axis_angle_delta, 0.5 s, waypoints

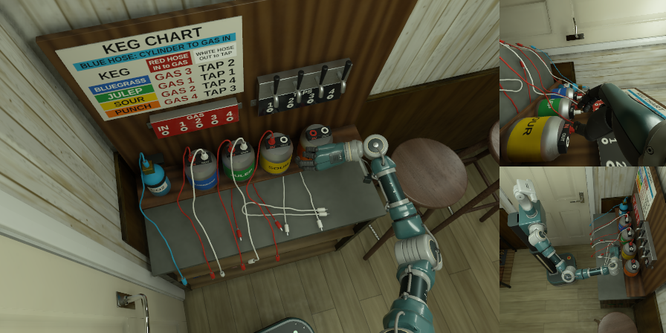R 626 -275 1059, 65 41 -64, -27 91 31, 26, tips 15 26 124, 24 67 125, 6 67 126, -10 40 66, -22 39 59. Base. Camera 237 80 2057, 39 -16 -91, -39 -92 0

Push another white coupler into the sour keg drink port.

position: -2.0 -0.9 0.3; rotation: 0.46 0.20 0.87 0.4; gripper: 2.6; index: 0.0 0.0 0.0; middle: 0.0 0.0 0.0; ring: -0.1 0.0 0.0; little: 0.0 0.0 0.0
base: 0.0 0.0 0.0
